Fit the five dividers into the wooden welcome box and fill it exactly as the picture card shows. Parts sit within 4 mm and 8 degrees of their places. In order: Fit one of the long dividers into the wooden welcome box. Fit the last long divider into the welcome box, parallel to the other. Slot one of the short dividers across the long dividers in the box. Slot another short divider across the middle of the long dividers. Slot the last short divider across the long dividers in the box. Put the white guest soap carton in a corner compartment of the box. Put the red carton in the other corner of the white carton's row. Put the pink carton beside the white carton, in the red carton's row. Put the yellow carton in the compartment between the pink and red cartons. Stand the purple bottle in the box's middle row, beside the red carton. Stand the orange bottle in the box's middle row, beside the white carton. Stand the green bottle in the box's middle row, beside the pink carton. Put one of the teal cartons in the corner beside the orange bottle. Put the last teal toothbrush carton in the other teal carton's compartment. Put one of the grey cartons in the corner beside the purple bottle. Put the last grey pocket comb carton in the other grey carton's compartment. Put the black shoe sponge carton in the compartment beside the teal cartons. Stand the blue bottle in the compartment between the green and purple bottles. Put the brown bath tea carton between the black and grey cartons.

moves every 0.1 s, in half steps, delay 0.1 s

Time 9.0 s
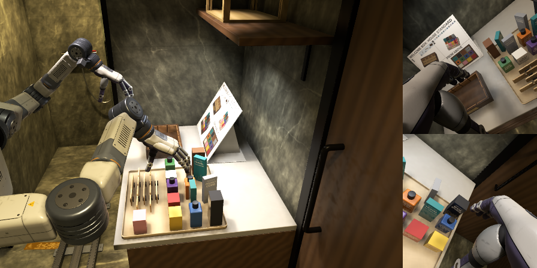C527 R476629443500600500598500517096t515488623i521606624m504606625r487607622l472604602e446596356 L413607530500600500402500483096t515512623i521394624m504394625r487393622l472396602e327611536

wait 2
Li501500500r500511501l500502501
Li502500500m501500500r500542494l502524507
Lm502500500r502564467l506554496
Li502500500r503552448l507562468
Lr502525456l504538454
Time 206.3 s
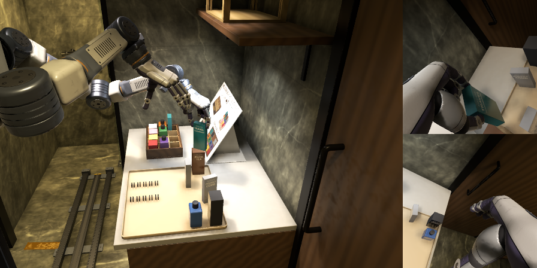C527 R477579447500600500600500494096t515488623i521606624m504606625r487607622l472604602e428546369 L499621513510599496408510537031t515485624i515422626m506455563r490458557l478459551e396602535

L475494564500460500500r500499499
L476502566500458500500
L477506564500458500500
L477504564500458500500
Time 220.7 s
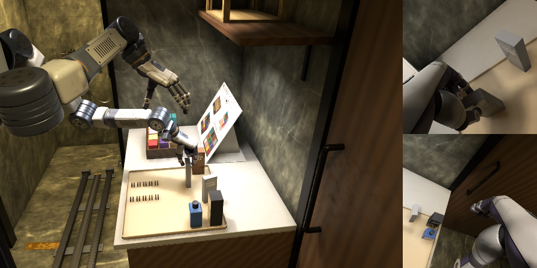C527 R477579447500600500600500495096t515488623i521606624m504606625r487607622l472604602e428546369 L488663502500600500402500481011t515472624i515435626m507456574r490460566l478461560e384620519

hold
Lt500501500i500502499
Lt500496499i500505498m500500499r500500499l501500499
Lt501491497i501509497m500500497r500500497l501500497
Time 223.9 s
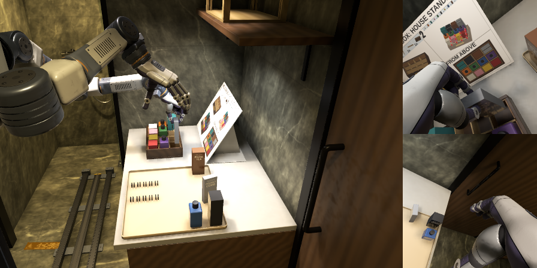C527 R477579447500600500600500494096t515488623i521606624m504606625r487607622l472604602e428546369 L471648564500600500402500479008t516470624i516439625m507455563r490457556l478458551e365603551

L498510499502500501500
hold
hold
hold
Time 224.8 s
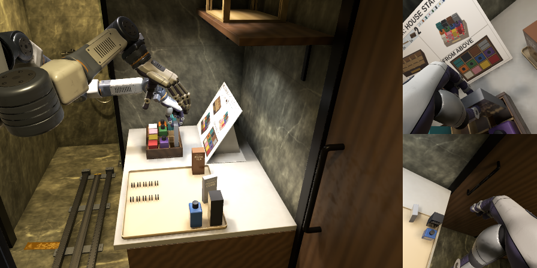C527 R477579447500600500600500495096t515488623i521606624m504606625r487607622l472604602e428546369 L470651564499600501402500479008t516470624i516439625m507455563r490457556l478458551e365604550

L500512500
L502512501t502489497i501510497
L502512501
L502512501
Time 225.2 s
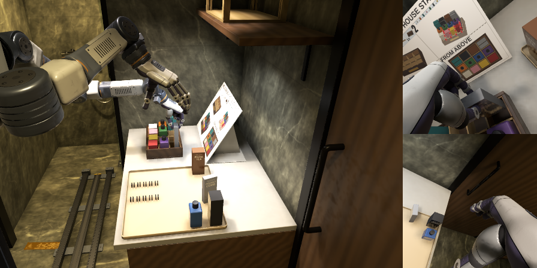C527 R477579447500600500600500494096t515488623i521606624m504606625r487607622l472604602e428546369 L471653564499600501402500479008t516470624i516439625m507455563r490457556l478458551e366605549

L502512501
L502512501
L502512501
L502512499
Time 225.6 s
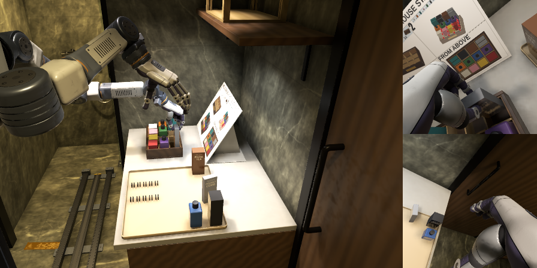C527 R477579447500600500600500494096t515488623i521606624m504606625r487607622l472604602e428546369 L471656564499600501402500479008t516470624i516439625m507455563r490457556l478458551e366606549

L502512499
L502512501
L501512502
L502512501
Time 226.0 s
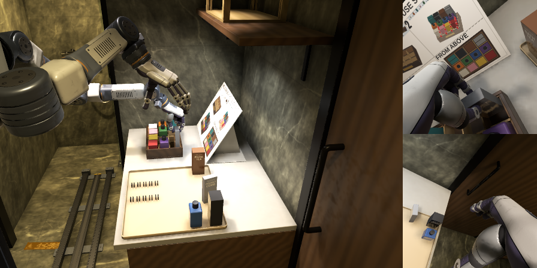C527 R477579447500600500600500494096t515488623i521606624m504606625r487607622l472604602e428546369 L471658564499600501402500479008t516470624i516439625m507455563r490457556l478458551e367607548

L502512501
L500512500
L500512500
L500510500
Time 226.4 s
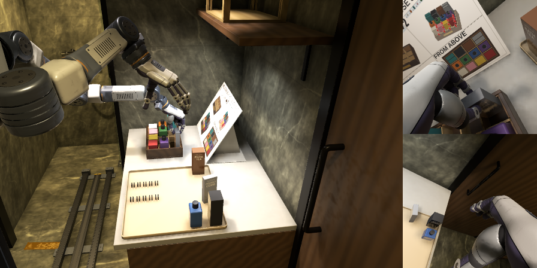C527 R477579447500600500600500494096t515488623i521606624m504606625r487607622l472604602e428546369 L472661564500600501402500479008t516470624i516439625m507455563r490457556l478458551e367607547

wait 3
Lt500495499i501505499
Lt501500500i500501500
Lt500502500i500498500
Lt500504500i500496500
Lt500509500i500489500m500500502r500501502l500501501
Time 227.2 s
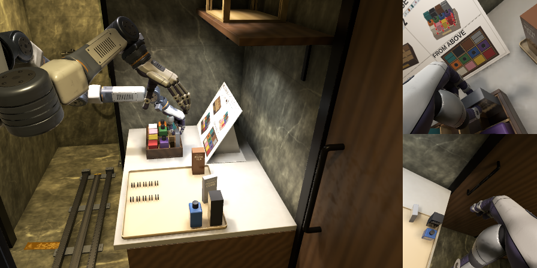C527 R477579447500600500600500494096t515488623i521606624m504606625r487607622l472604602e428546369 L472661564500600501402500479011t517472624i516437626m507455563r490457556l478458551e367607547

Lt499509500m500500504r500503503l501502505
Lt499505500m500500506r500501505l500501503
Li500498500m499500506r500501503l501502505
Lm499500506r500500502l501501504
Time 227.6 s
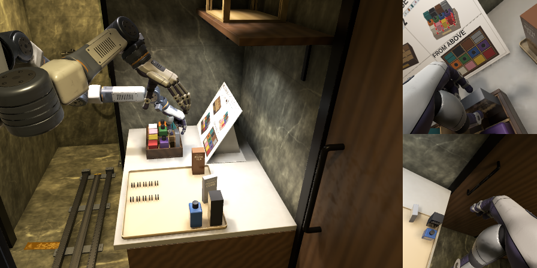C527 R477579447500600500600500494096t515488623i521606624m504606625r487607622l472604602e428546369 L472661564500600501402500479024t516480624i515427626m507455568r490459560l478460555e367607547

Lm500501505r500499504
L502490494r500499504
L506472485498500499500r500500502l500500502
L515464465496498499500r500501501
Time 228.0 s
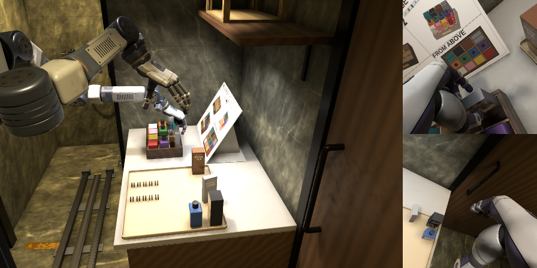C527 R477579447500600500600500494096t515488623i521606624m504606625r487607622l472604602e428546369 L472660564500600501402500479023t516480624i516427626m506456574r490458564l479461559e367607547

L527468437492494498500r500501501
L535480412490492497500
L545486400489492495500r500501501
L546490394489490495500
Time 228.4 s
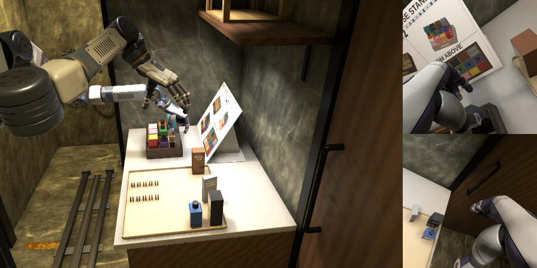C527 R476579447500600500600500494096t515488623i521606624m504606625r487607622l472604602e428546369 L478654550502600495403500475023t516480624i516427626m507456574r490459565l478461560e372611542

L547492392487490495500r500500501
L547492390486490496500
L547492392486492496500
L545490392489492495500
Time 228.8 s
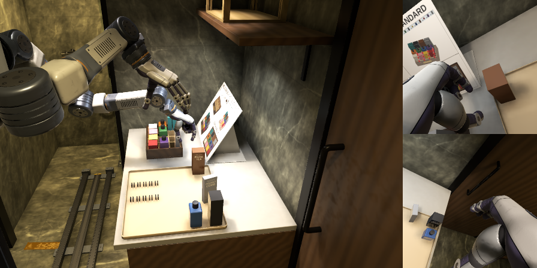C527 R477579447500600500600500494096t515488623i521606624m504606625r487607622l472604602e428546369 L487653529505599487405501468023t516480624i516427626m507456574r490460566l479461560e380616530

L545492392489490495500
L545492390489490495500
L547492392489490495500
L547492392489490495500
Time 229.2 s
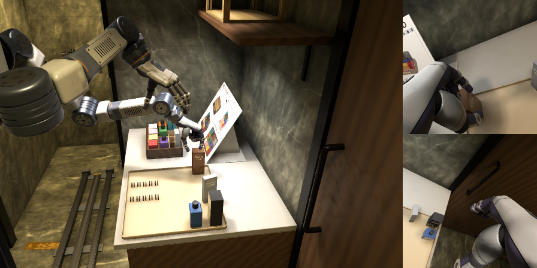C527 R477579447500600500600500494096t515488623i521606624m504606625r487607622l472604602e428546369 L496651507509597480408501462023t516480624i516427626m507456574r490460566l479461560e389619517

L546492394489490495500
L543496398489492495500
L540502403489492495500e536492441
L532514424490494497500e529488466
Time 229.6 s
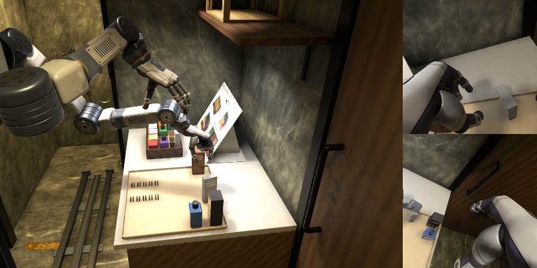C527 R477579447500600500600500494096t515488623i521606624m504606625r487607622l472604602e428546369 L506650486514595473410501456023t516480624i516427626m507456574r490460566l479461560e397618503

L520528454494496498500e518490488
L507532479
hold
L500506500
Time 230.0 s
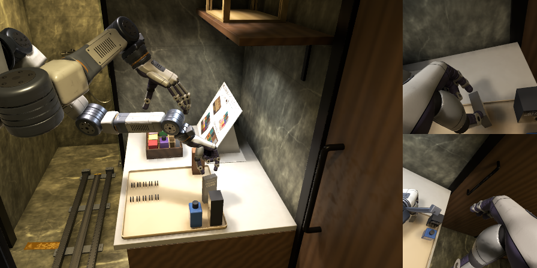C527 R477579447500600500600500494096t515488623i521606624m504606625r487607622l472604602e428546369 L509654477515594470411500454023t516480624i516427626m507456574r490460566l479461560e399617501

hold
hold
L502502501t499506500i499494500
L504506501t499512500i499488500
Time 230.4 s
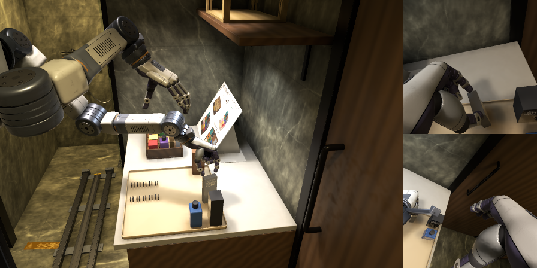C527 R477579447500600500600500495096t515488623i521606624m504606625r487607622l472604602e428546369 L509655477516594470411500454025t515480624i515426626m507456574r490460566l479461560e399617501

L504508501500498500500
L502510501t500507500e502496509
L502510501e504494516
L502510501e504494516
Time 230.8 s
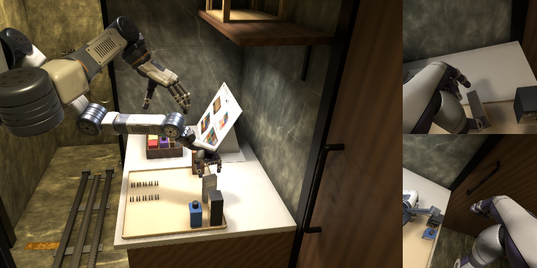C527 R477579447500600500600500494096t515488623i521606624m504606625r487607622l472604602e428546369 L510657477516594470412500453041t515491624i515415626m507456574r490460566l479461560e400616502

L502512499e502496507
L500516500
L500524500
L500530500
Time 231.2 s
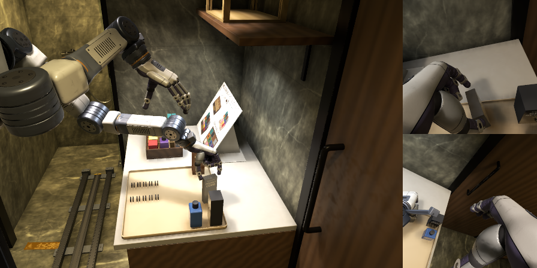C527 R477579447500600500600500494096t515488623i521606624m504606625r487607622l472604602e428546369 L510660477516594470412500453041t515492624i515415626m507456574r490460566l479461560e400616503

L500522500
hold
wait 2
Lt500494500i500504500
hold
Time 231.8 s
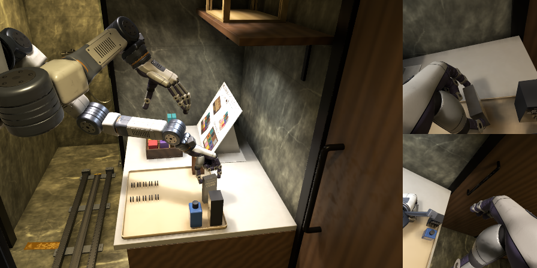C527 R477579447500600500600500495096t515488623i521606624m504606625r487607622l472604602e428546369 L510663477516594470412500453041t515491624i515415626m507456574r490460566l479461560e400616502

hold
Lt500496500i500504500
Li500505500
Lt500502500
Lt501498500i501503500l500500499
